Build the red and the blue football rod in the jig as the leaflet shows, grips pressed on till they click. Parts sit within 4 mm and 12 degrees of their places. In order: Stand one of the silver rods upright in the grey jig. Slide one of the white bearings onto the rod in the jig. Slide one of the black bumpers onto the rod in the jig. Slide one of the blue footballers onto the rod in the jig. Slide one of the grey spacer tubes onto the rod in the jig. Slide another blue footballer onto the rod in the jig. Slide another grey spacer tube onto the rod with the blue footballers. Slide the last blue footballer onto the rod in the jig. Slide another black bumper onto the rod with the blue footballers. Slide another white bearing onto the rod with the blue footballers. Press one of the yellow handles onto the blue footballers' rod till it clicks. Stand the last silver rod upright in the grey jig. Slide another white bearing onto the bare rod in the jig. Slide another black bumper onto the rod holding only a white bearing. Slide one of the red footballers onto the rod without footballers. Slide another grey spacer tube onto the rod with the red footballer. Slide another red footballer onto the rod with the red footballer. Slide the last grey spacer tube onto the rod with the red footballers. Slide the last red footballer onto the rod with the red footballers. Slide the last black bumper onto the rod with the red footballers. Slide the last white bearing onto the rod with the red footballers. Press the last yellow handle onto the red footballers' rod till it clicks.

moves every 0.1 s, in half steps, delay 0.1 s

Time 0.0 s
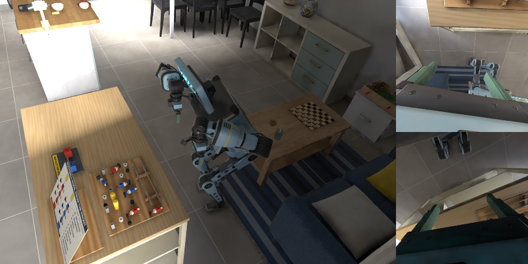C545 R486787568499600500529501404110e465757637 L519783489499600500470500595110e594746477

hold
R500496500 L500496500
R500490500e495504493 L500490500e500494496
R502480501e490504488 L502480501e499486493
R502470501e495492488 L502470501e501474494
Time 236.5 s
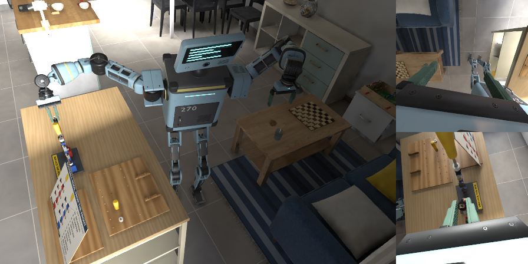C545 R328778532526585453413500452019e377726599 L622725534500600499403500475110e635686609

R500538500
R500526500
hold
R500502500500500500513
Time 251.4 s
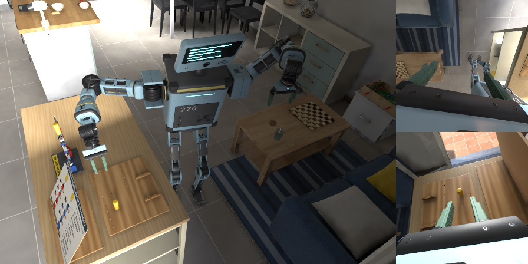C545 R400800468534571438412500452039e370746576 L622725534500600499403500475110e635686609

R559576420496500500500
R553574431
R544570444
R529558461
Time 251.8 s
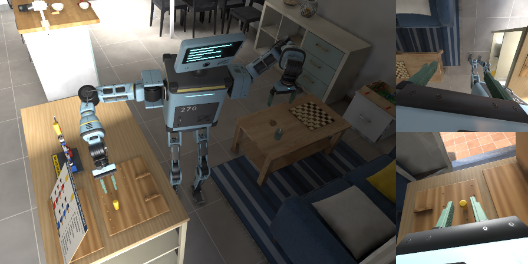C545 R413818450534569437412499452039e372746552 L622725534500600499403500475110e635686609

R515542479
R506522492
hold
hold
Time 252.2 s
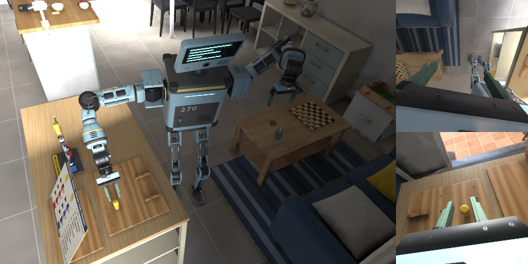C545 R417825445534569436412499452039e375748542 L622725534500600499403500475110e635686609

hold
hold
R500518500
R500538500
R500550500
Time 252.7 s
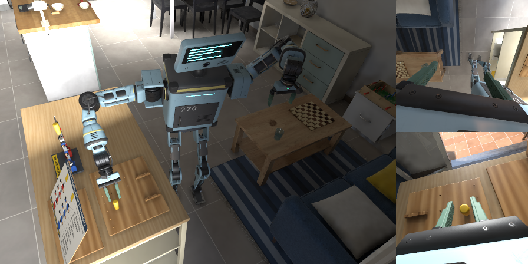C545 R417828446534569437412499452039e375748541 L622725534500600499403500475110e635686609

R499550497
R498542499
R500528500e508504484
R500514500e505500489
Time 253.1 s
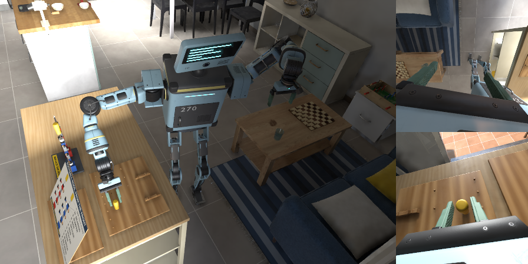C545 R416838445534570437412499452039e377751536 L622725534500600499403500475110e635686609

Re502498496
hold
hold
hold
R500500500500500500461
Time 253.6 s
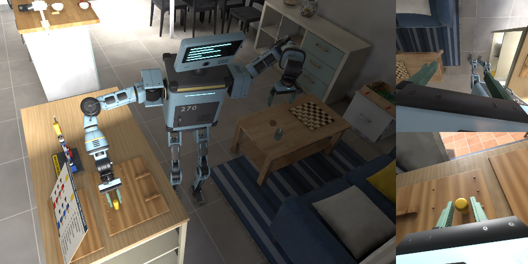C545 R417839445534569436412499452039e378751535 L622725534500600499403500475110e635685609

hold
hold
hold
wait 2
R499480502
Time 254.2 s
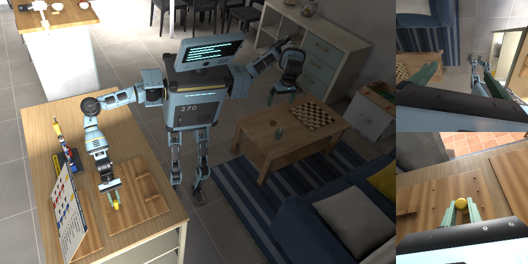C545 R417839445534569436412499452025e378751535 L622725534500600499403500475110e635685609

R496456507
R491432527
R485416546e471482588
R477408562e470488608
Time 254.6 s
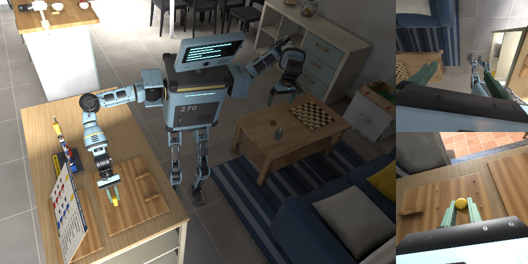C545 R416830448534570436412498452025e375748542 L622725534500600499403500475110e635685609

R472408573e480492615
R466408575e488494620
R462416579e498498618
R459420580e507502614
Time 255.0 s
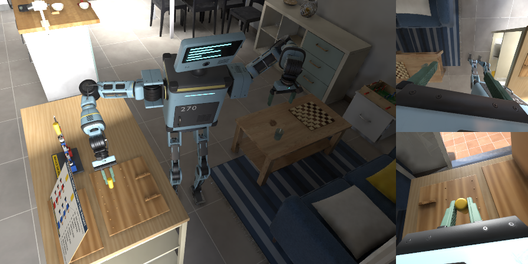C545 R410812461533569436412498452025e370746567 L622724534500600499403500475110e635685609

R456416578e515502608
R449420579e521504600
R445424577e525508591
R441424576e528508582
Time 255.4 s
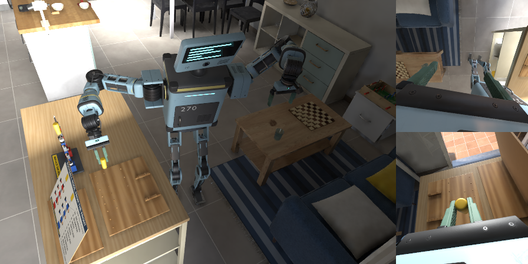C545 R399792481534569436412499452025e373746591 L622725534500600499403500475110e635685609

R437426576e528506568
R431428575e527506557
R428430571e523502543
R424434569e518498531
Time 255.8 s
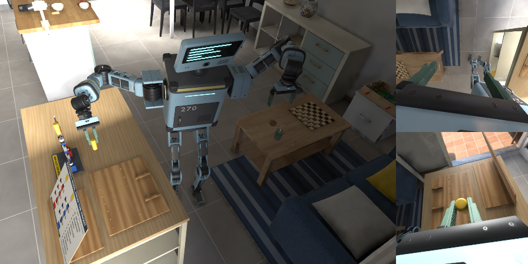C545 R385775497534569436412499452025e379748607 L622725534500600499403500475110e635685609

R419436567e511494522
R414440564e504490509
R408444561
R404450557
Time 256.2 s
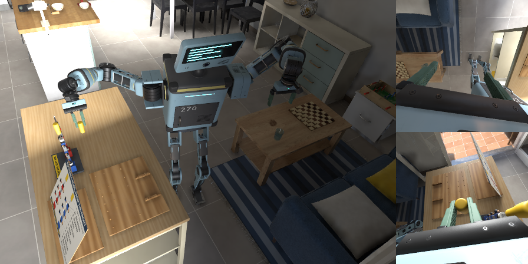C545 R368761513534569436412499452025e382747612 L622725534500600499403500475110e635686609

R400454555
R396460550
R394470545
R404486534
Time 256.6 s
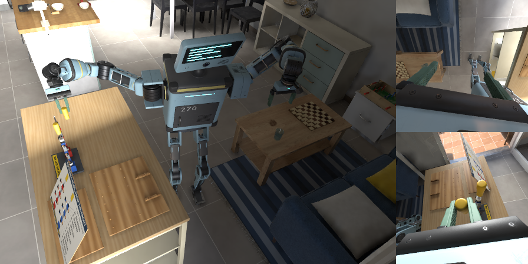C545 R346751525534569437412500452025e379741608 L622725534500600499403500475110e635686609

R419504522
R449520512
R476530503
R491528500
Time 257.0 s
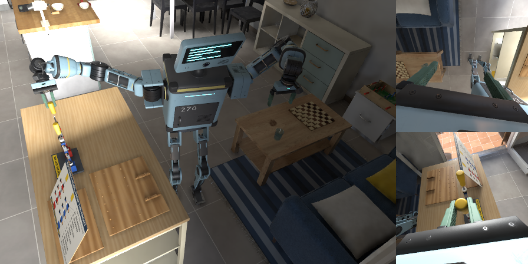C545 R329751531535569437412500452025e375737598 L622725534500600499403500475110e635686609

R498522499
R501520498
R501516498
R500510500
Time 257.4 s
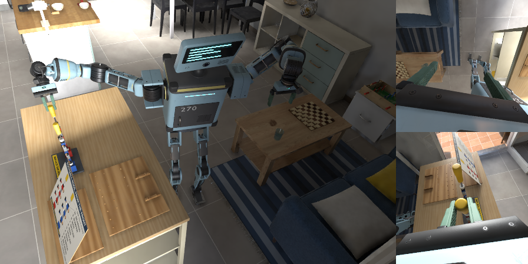C545 R328757531534569437412499452025e375740599 L622725534500600499403500475110e635686609

hold
hold
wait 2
R500506500
R500514500
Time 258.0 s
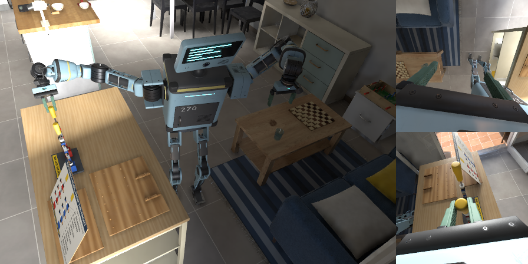C545 R328758531534569437412499452025e375740599 L622725534500600499403500475110e635686609

R500516500
R500516500
R500516500
R499518502
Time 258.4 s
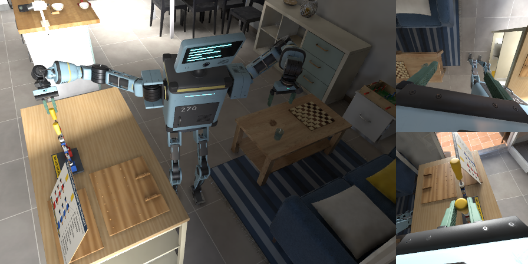C545 R328761531534569436412499452025e375742600 L622725534500600499403500475110e635686609

R497524501
R496528500
R496530500
R496528498
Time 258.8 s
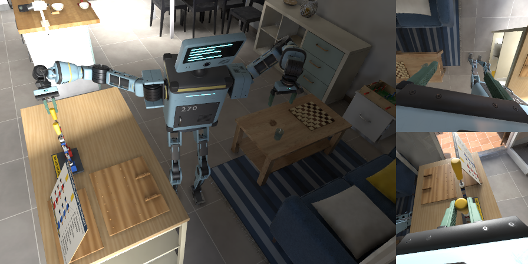C545 R328761531534568435412498452025e376743600 L622725534500600499403499475110e635685609

R496518498
R496508498
R496496498
R497484501e496496494
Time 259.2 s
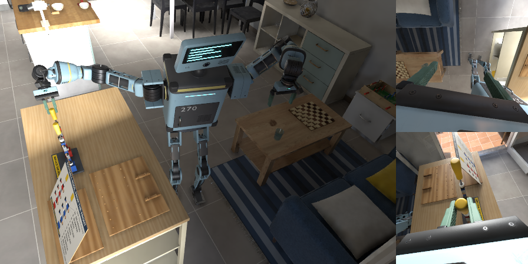C545 R328761531535568436412499452025e376743600 L622725534500600499403500475110e635686609

R502474501e496494494
R502474501500500500500e498488495
hold
R500494500
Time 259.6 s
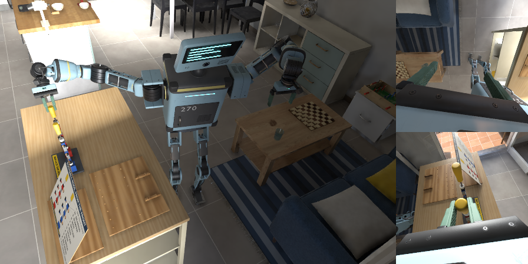C545 R328757531534569436412499452025e375741599 L622725534500600499403500475110e635685609

hold
hold
hold
R500510500
R500520500
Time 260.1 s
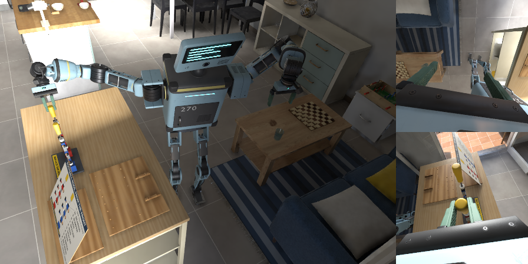C545 R328757531535569436412500452025e375741598 L622725534500600499403500475110e635685609

R499520502
R499516502
R502508501
R503502499500500500514
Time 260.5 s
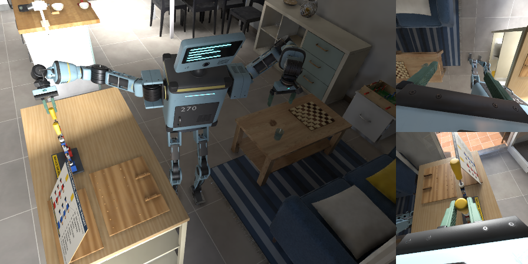C545 R328761531535569436412500452025e375743599 L621725534500600499403500475110e635685609

hold
hold
hold
hold
hold
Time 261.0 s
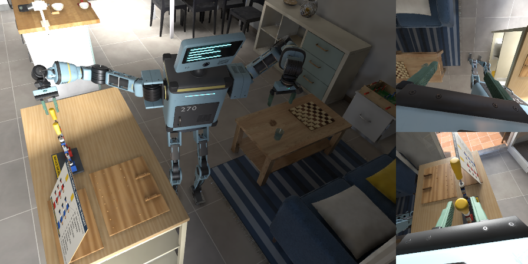C545 R328761531535569436412500452039e375743599 L622725534500600499403500475110e635685609

R493490514
R485478530
R477468545
R471462553500500500531
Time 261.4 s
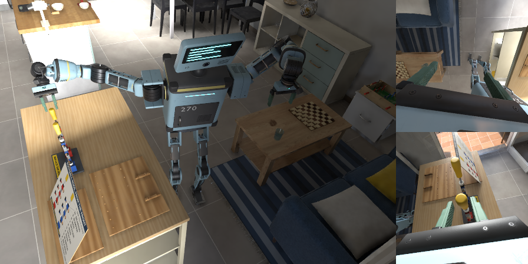C545 R326758536535569436412500452039e375741599 L622725534500600499403500475110e635685609

R468460558
R468460558
R476472542
R486488522
